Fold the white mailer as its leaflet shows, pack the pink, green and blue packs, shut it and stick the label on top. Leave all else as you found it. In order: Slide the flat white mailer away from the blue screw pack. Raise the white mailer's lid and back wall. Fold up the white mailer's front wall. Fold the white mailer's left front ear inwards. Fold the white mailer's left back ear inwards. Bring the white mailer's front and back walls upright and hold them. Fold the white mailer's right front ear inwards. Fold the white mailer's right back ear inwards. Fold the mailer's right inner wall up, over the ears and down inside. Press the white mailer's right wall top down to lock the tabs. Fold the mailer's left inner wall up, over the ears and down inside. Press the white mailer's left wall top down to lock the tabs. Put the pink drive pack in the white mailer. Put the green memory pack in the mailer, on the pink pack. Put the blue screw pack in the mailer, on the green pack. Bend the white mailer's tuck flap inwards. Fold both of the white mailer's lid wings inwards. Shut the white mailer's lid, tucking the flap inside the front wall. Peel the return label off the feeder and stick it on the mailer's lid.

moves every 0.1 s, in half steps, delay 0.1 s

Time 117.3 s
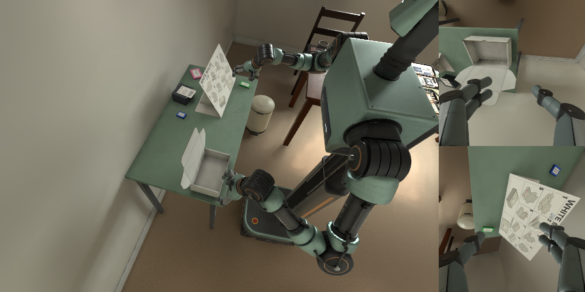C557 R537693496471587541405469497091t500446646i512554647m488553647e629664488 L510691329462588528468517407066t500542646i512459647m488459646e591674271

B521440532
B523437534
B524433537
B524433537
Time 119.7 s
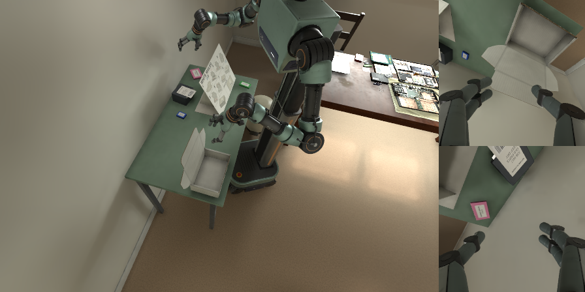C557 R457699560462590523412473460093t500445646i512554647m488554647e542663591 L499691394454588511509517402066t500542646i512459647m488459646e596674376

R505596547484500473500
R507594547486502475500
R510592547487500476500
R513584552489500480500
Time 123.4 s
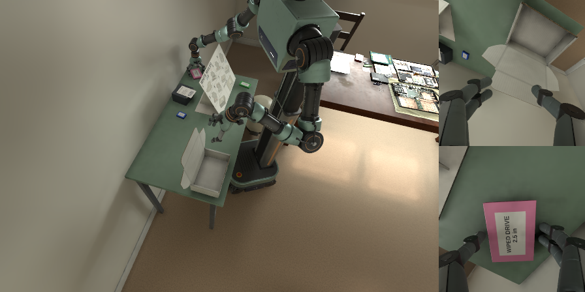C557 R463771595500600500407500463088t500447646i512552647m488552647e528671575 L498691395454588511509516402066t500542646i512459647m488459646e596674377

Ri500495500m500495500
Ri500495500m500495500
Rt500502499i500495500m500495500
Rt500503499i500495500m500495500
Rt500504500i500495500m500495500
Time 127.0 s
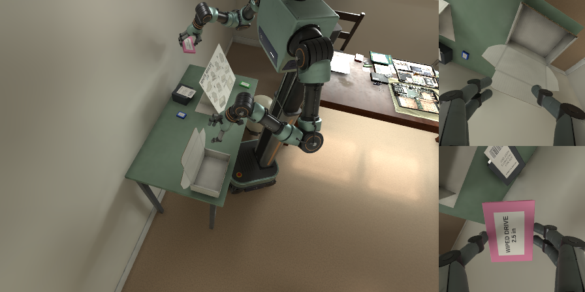C557 R457685554457587525414469459071t500453645i512541647m488541646e538665587 L498691394454588511509517402066t500542646i512459647m488459646e596674377

hold
hold
hold
hold
R504500499
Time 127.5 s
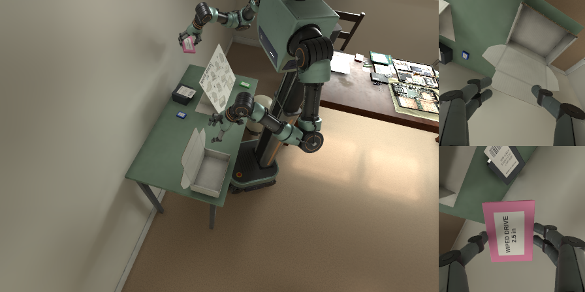C557 R457685554457587525414469459071t500453645i512541647m488541646e538665587 L498691395454588511509516402066t500542646i512459647m488459646e596674377

hold
hold
hold
B500501501
B498508502
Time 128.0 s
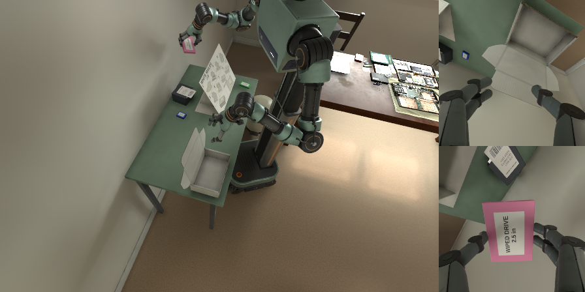C557 R457686554457587525414469459071t500453645i512541647m488541646e539666587 L498691395454588511509517402066t500542646i512459647m488459646e596674377

B496518504
B493529507
B491538509
B489546511
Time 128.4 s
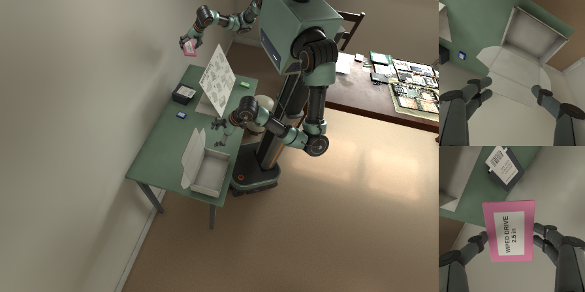C557 R460686545457587524415469458071t500453645i512541647m488541646e540666580 L503691386454588510510516402066t500542646i512459647m488459646e601674370

B488552512
B487557514
B485562515
B484564515
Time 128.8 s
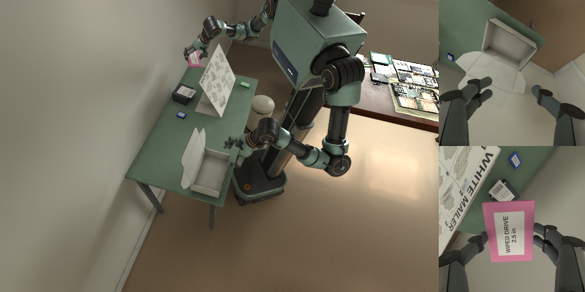C557 R469686518456587523417469454071t500453645i512541647m488541646e547666558 L519691361454588508514516402066t500542646i512459647m488459646e615674351

B484567515
B484568516
B484566516
B484564516
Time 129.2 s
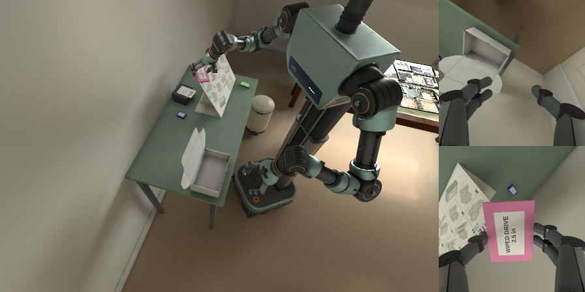C557 R481686486455587521419469451071t500453645i512541647m488541646e558666531 L538691332453588506518517403066t500542646i512459647m488459646e635674327

B486560514
R500500506499500501500 B487554513
B489546511
B491539509
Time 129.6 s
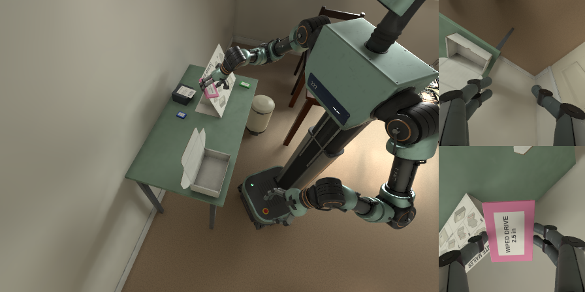C557 R494685458453586519421469447071t500453645i512541647m488541646e568666506 L557691306453588505522517404066t500542646i512459647m488459646e654674305

B493530507
B495521505
B497512503
hold
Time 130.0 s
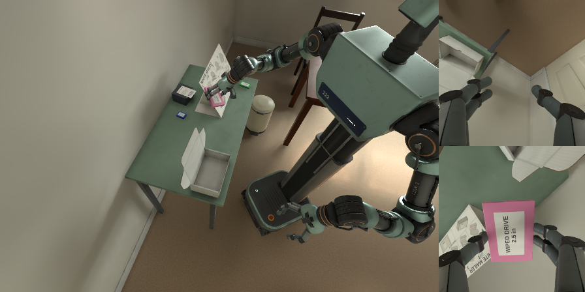C557 R500685446453586518422469446071t500453645i512541647m488541646e574666493 L566691295453588504524517404066t500542646i512459647m488459646e664674295

hold
hold
hold
hold
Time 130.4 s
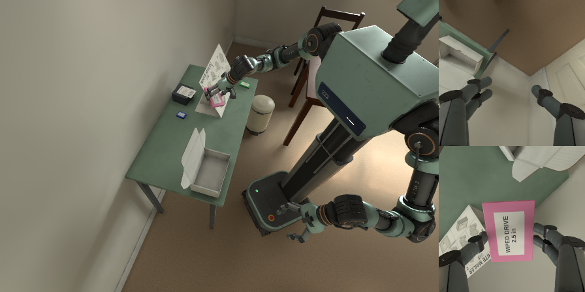C557 R499686447453587517422468446071t500453645i512541647m488541646e575666492 L565691296453588503524516404066t500542646i512459647m488459646e665674294

R506494497
hold
hold
hold
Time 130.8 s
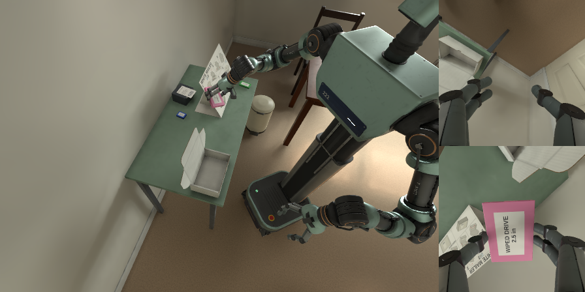C557 R500685446453586518422468446071t500453645i512541647m488541646e574665492 L566691295453588503524517404066t500542646i512459647m488459646e665674294

R514526472499490496500
R528556440499480490500
R536570423500474489500
R536566421500474489500
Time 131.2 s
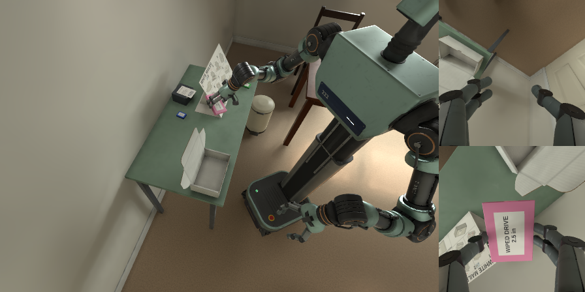C557 R503694438456589512426472439071t500453645i512541647m488541646e580675481 L566691296453588503524516404066t500542646i512459647m488459646e665674294

R535568422499474490500
R532570425499474490500
R528574426498472487500
R521574425498472487500
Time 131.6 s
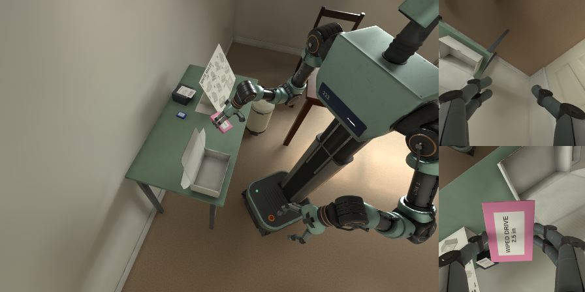C557 R510709421462592504437477425071t500453645i512541647m488541646e596686455 L566691295453588503524517404066t500542646i512459647m488459646e665674294

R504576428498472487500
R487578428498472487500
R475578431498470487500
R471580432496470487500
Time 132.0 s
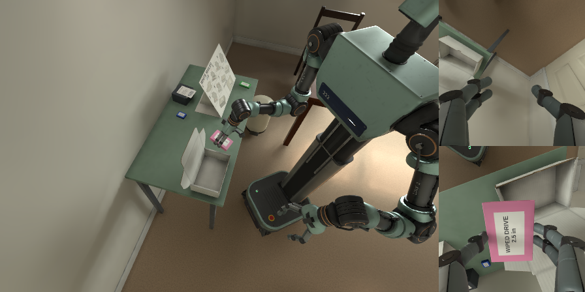C557 R509727405471596496453482414071t500453645i512541647m488541646e599687438 L566691295453588503524517404066t500542646i512459647m488459646e665674294

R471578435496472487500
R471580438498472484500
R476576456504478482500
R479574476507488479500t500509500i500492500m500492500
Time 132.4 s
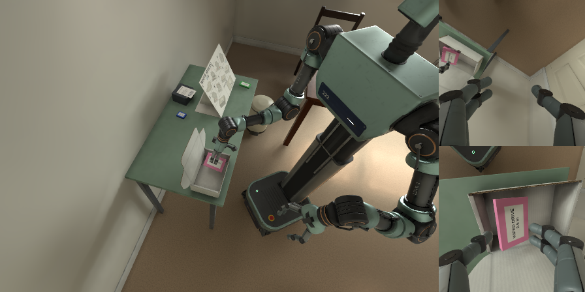C557 R503744391484598490470486406059t500461645i512536646m488536646e587685430 L566691295453588503524517404066t500542646i512459647m488459646e665674294

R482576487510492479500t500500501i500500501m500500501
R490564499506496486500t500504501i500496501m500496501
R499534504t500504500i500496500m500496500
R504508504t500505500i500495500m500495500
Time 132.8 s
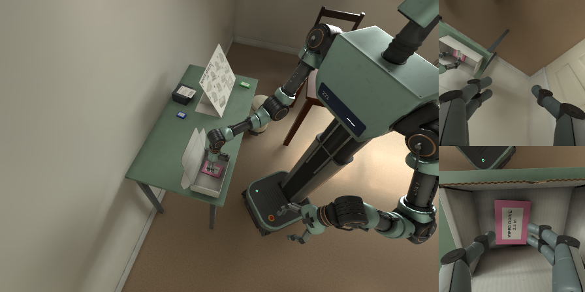C557 R500759388497600495473495404050t500465645i512532647m488532647e572680425 L566691295453588503524517404066t500542646i512459647m488459646e665674294

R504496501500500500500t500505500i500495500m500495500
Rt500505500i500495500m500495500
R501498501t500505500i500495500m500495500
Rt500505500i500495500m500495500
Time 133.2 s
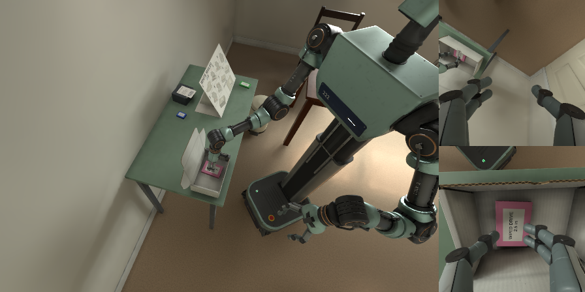C557 R500759388497600495473495404038t500471645i512526647m488526646e571680425 L566691295453588503524517404066t500542646i512459647m488459646e665674293

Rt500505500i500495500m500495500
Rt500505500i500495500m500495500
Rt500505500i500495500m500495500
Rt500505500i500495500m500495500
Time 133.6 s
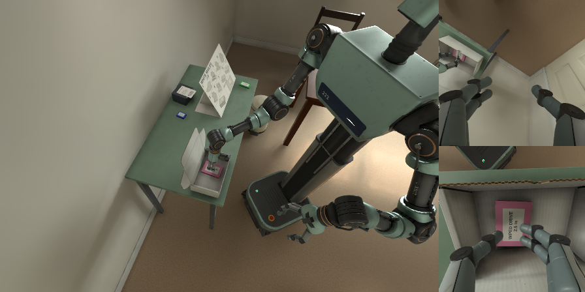C557 R500759388497600495473495404026t500477645i512520647m488520646e571680425 L566691295453588503524517404066t500542646i512459647m488459646e665674294

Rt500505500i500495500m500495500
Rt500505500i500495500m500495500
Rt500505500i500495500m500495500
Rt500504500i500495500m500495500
